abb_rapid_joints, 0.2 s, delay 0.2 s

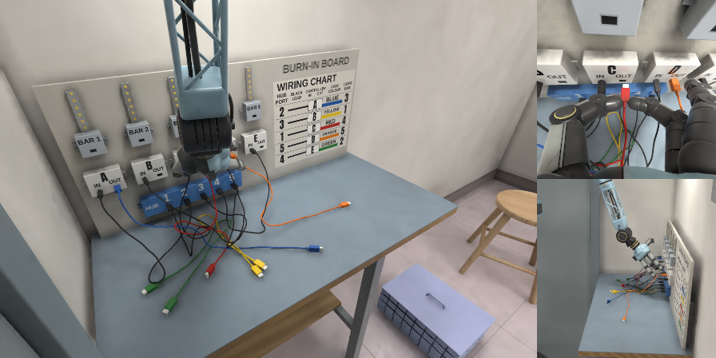R joints -44 70 -12 92 40 -28 81, 817 396 161, 75 5 -66, 14 -99 8, 7, tips 0 -18 159, 30 101 173, 0 12 160, -30 102 173. Torso joints 773. Camera 147 392 505, 83 -22 -51, -27 -96 -3
MoveAbsJ [-43.8,70.4,-12.1,92.3,39.7,-28.1,81.0], vmax, fine, tool0;
g_MoveTo 6.8;
Set_thumb [0.0,-18.0,159.0];
Set_index [30.3,100.9,173.0];
Set_middle [0.0,12.1,160.4];
Set_ring [-30.3,101.9,172.6];
Set_torso [772.9];

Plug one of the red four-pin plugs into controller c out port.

MoveAbsJ [-43.8,70.7,-12.1,91.8,39.6,-28.1,80.9], vmax, fine, tool0;
g_MoveTo 0.0;
Set_thumb [0.0,2.2,145.7];
Set_index [30.3,95.1,176.4];
Set_middle [0.0,-17.3,139.7];
Set_ring [-30.3,94.8,175.7];
